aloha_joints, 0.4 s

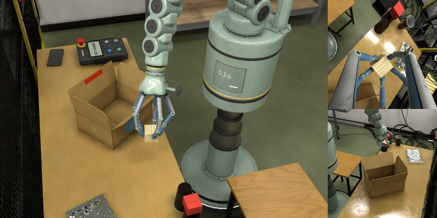R joints 26 15 0 29 82 6 -47, 535 -124 198, 41 13 -90, 53 -84 12, 46, tips 0 -31 191, 29 -9 191, 17 24 190, -16 22 190, -31 -10 191. Torso joints 256. Camera 1236 297 1042, -66 -35 -67, -48 88 2
[0.445, 0.256, -0.009, 0.498, 1.423, 0.104, -0.816, 0.25, 0.000, -0.031, 0.191, 0.029, -0.009, 0.191, 0.017, 0.024, 0.190, -0.016, 0.022, 0.190, -0.031, -0.010, 0.191, 0.256]

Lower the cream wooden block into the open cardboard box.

[0.665, 0.215, -0.176, 0.495, 1.352, 0.155, -0.430, 0.17, 0.000, -0.018, 0.188, 0.014, -0.007, 0.187, 0.011, 0.014, 0.187, -0.011, 0.010, 0.186, -0.016, -0.008, 0.187, 0.258]
